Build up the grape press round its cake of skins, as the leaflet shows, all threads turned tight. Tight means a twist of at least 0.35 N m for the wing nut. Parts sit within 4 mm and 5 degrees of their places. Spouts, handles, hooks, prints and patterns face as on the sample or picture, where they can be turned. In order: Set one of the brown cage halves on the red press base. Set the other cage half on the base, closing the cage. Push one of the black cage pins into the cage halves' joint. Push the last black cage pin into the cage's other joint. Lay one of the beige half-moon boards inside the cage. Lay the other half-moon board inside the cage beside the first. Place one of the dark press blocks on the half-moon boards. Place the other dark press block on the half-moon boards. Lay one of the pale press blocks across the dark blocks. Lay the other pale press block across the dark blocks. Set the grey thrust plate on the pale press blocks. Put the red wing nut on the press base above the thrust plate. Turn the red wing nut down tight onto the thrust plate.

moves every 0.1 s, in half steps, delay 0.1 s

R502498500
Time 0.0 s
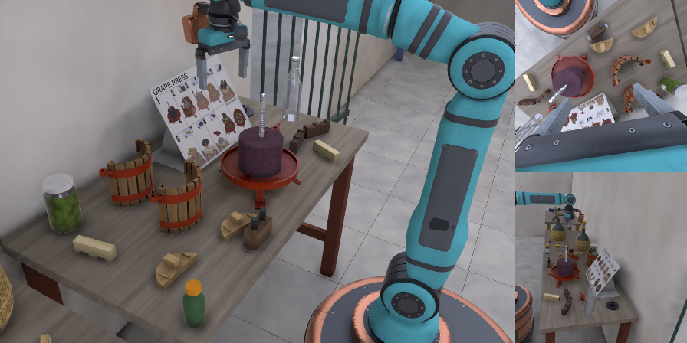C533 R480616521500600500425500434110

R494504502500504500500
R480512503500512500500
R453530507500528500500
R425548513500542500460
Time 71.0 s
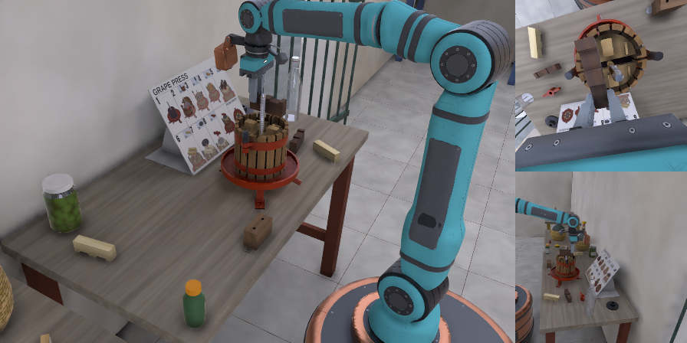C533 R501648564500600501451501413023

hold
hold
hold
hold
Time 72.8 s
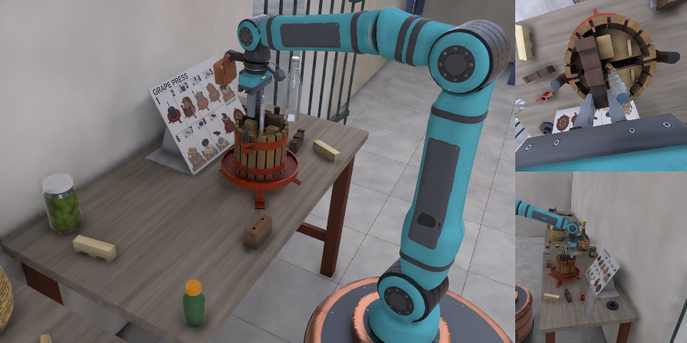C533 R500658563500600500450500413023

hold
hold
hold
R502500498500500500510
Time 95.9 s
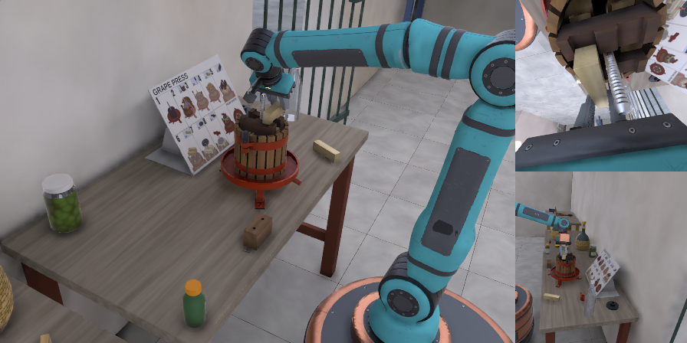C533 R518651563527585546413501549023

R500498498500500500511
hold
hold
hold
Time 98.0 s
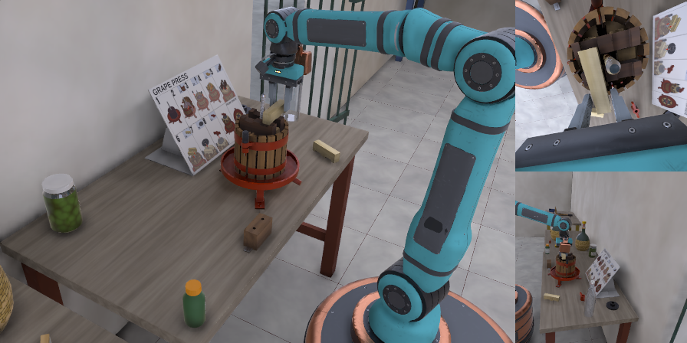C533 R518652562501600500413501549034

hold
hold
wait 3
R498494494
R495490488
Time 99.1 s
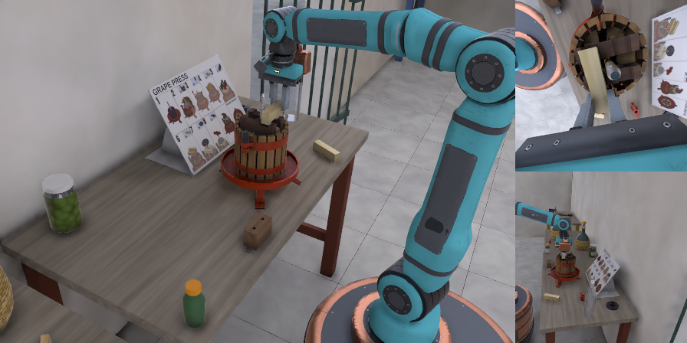C533 R517651560501600500413501550023

R489498479
R493498486
hold
hold
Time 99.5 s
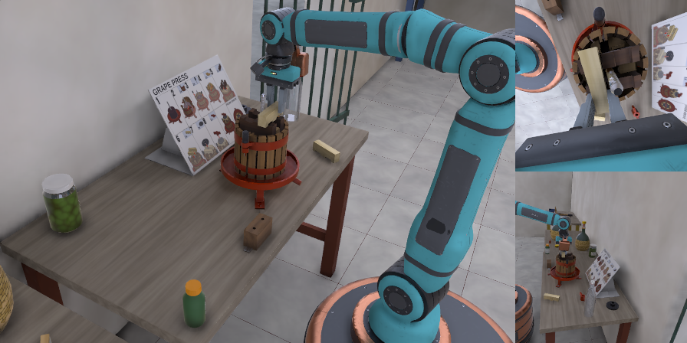C533 R515651556500600500413500550023

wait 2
R502500498
R502504498
R502508498
R500512498
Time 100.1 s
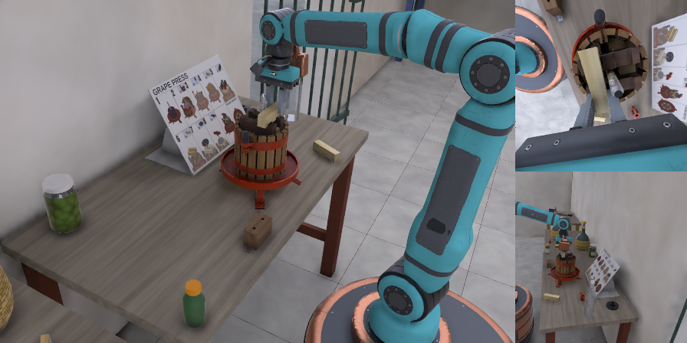C533 R514651556500600500413500550023

R500512498
hold
hold
hold
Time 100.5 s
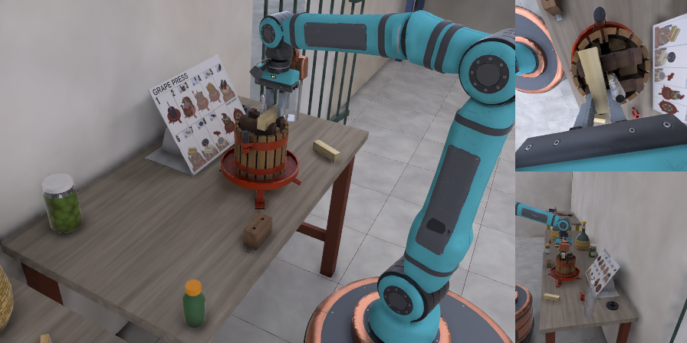C533 R514653556500600500413500550023

R502498500500500500511
hold
hold
hold
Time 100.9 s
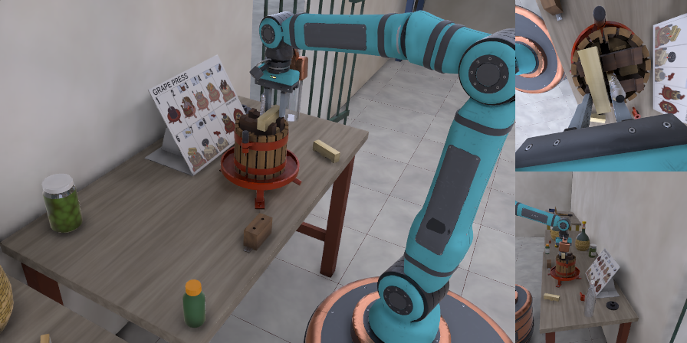C533 R514653556501600500413501550034

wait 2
R500480498
R502460500500498500500
R511436509500492500500
R525426522500484500500
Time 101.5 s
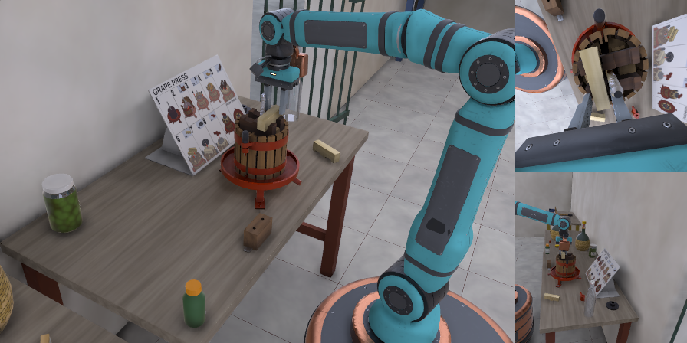C533 R514650556501600500413501550034

R543434541500472500500
R560454558500460500516
R575488573500452500500
R583518582500450500500
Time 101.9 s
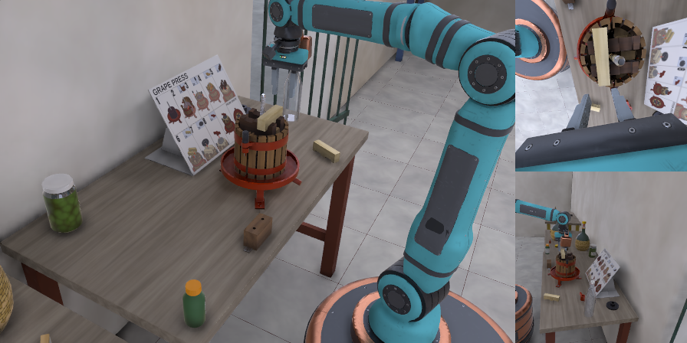C533 R521641563500600500406501535048

R585546584500450500500
R585566584500450500500
R581578579500448500500
R577586573502448500500
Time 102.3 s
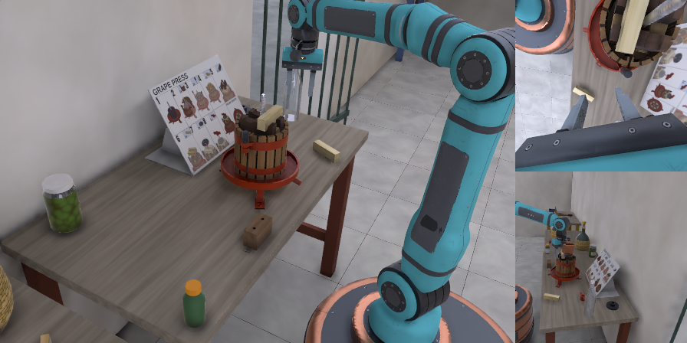C533 R534648577500600499400500508050

R570590567502448498500
R564590562502450498500
R560590558500450498500
R557590554500450500500
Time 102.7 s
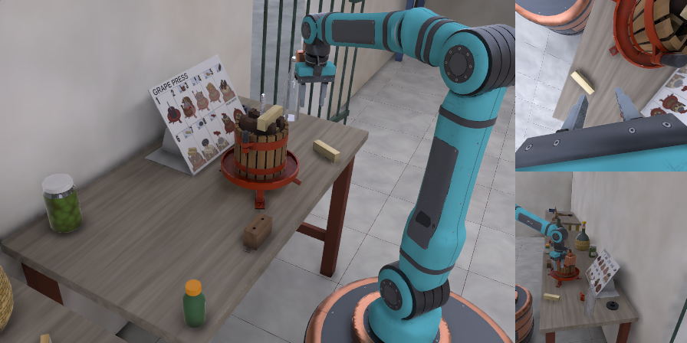C533 R545662588501600499402500479050

R555594550500448500500
R551598547502450500500
R545604543502454500500
R538604537502460500500
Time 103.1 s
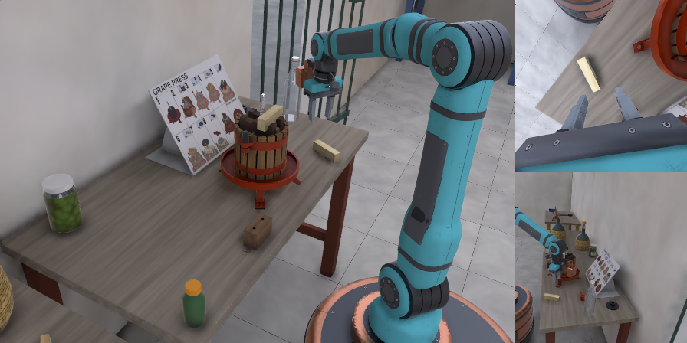C533 R554678596501600499412500453050

R526594524500472500500
R515574511
R506550502
R502530498
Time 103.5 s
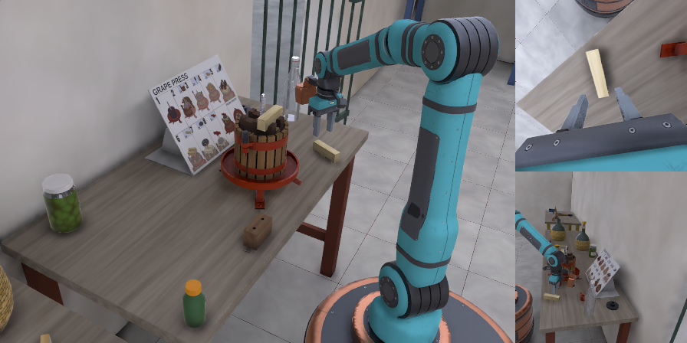C533 R558693600501600499420500440050

hold
hold
hold
hold
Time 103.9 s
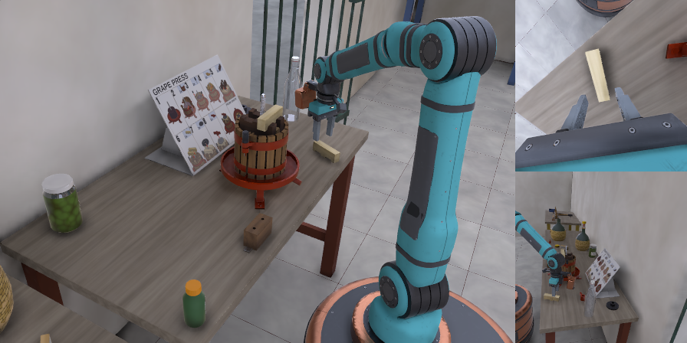C533 R558696600501600499420500440050

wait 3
R498498498
hold
hold
R498510498
R500524498
R500538498
R500544498
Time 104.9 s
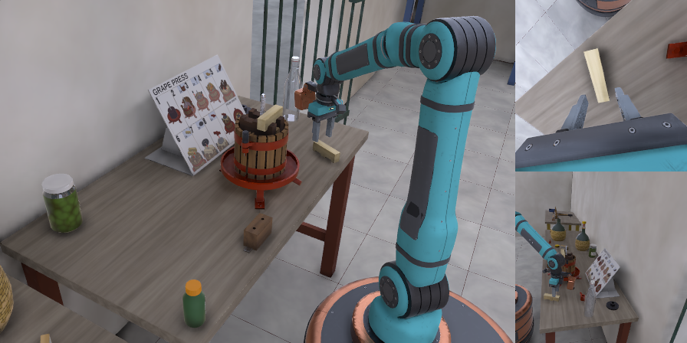C533 R558697600501600499420500440050

R500542498
R500534498
R500520496
hold
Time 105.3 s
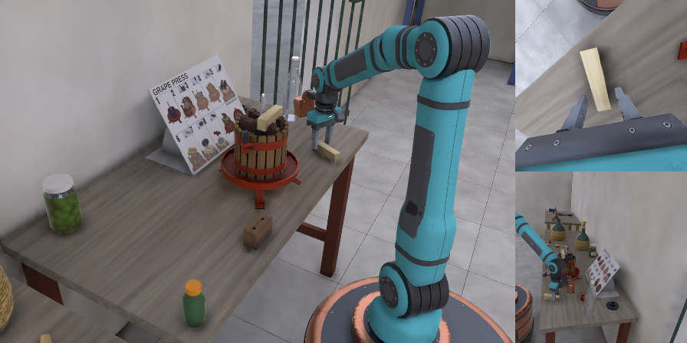C533 R558704600501600499420500440050

hold
R500498498502500500460
R500498498502500500460
R500498498502500500461
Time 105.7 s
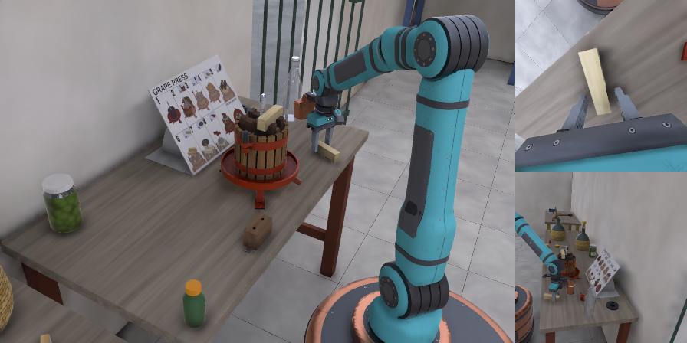C533 R558706600501600499420500440039

hold
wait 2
R498480498
R496456498500502502500
R484420495500510502500
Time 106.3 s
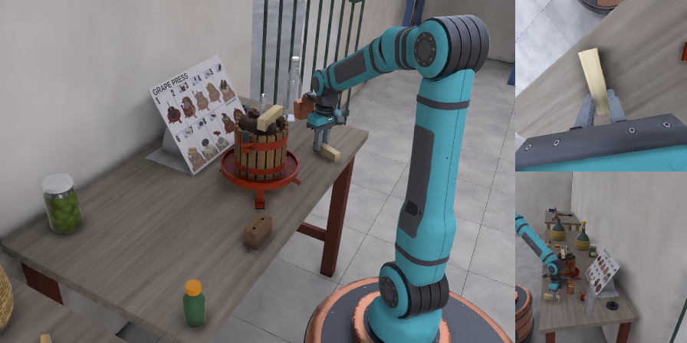C533 R558705600501600500420500440023

R471390490500520500500
R455372485500530500500
R443364482500538500500
R435362480500542500500
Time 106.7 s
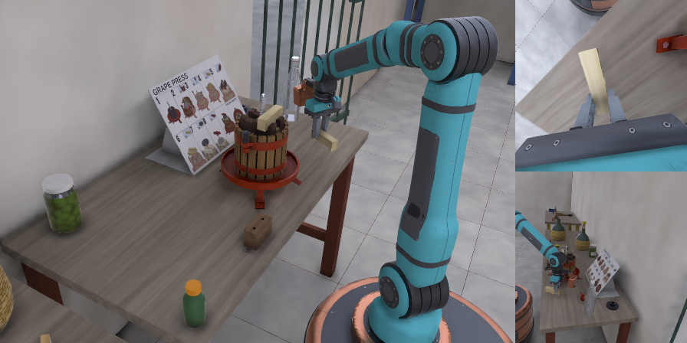C533 R554691599500600500415500447023

R431364477500546500500
R427366477500548500500
R423370475500548500500
R417374475500550500500
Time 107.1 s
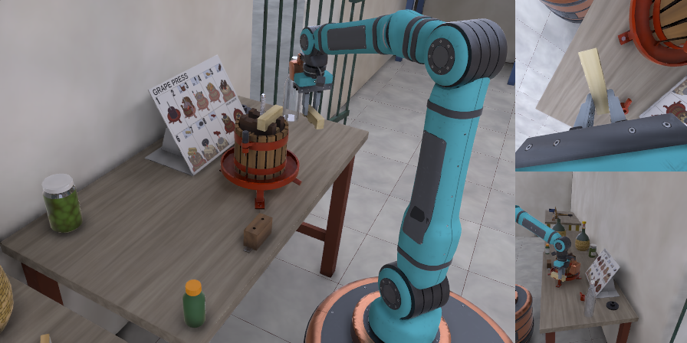C533 R543669596500600500405500469023

R414380472498550500500
R410386470500552502500
R408394466500552502500
R404406462500552502500
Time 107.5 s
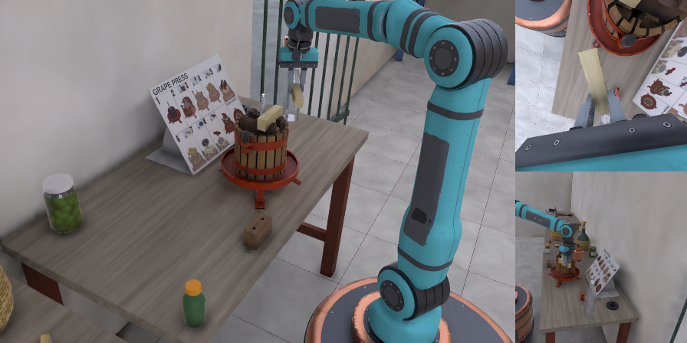C533 R530650592501600500400501497023

R401416453498550500500
R400432441498550500500
R401448423500550500500
R416474400500546502500
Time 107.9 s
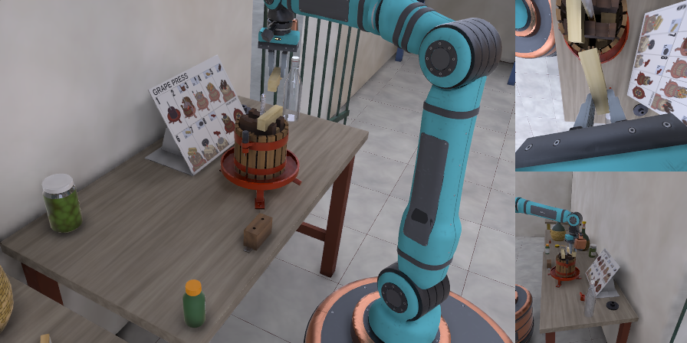C533 R514636586501600500403501525023

R436502384500538502500
R465538389500526502500
R488564409498516500500
R504574440498508500500
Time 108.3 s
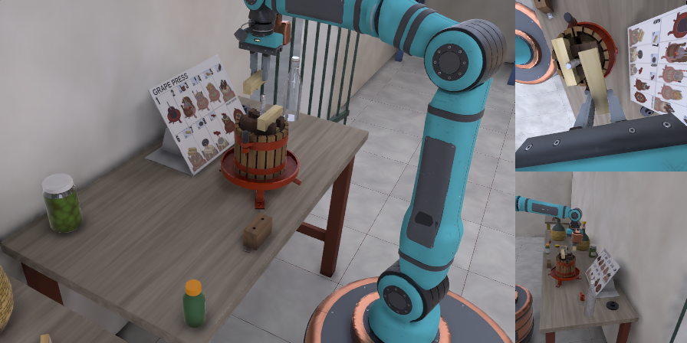C533 R502635569500600500411500546023

R510568467
R509548485
R509530493
hold
